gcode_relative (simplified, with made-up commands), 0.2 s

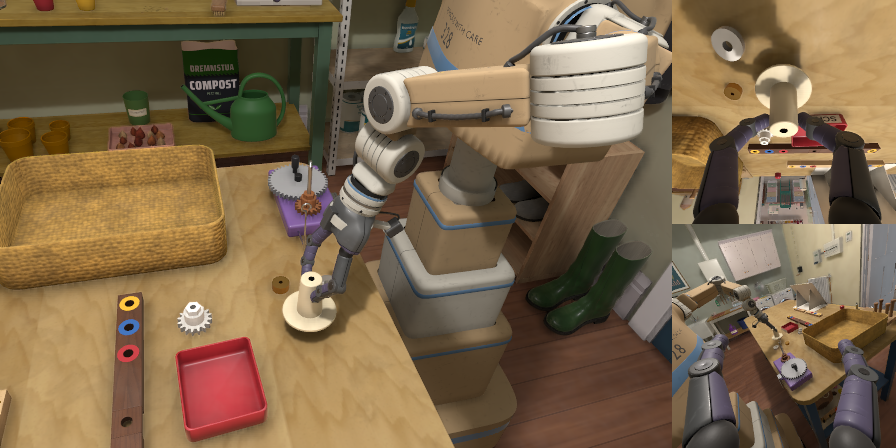R 324 -290 345, 38 92 -7, 86 -39 -33, 126, tips 0 -74 146, 0 74 147. L 435 320 99, 38 4 -92, -11 99 0, 28, tips 0 22 145, 0 -22 146. Base. Camera 570 816 637, -24 -74 -63, -97 24 8

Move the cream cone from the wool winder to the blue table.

T2 G91 G1 X0.0 Y0.2 Z-22.2 A0.0 B0.0 C0.0 S13.2
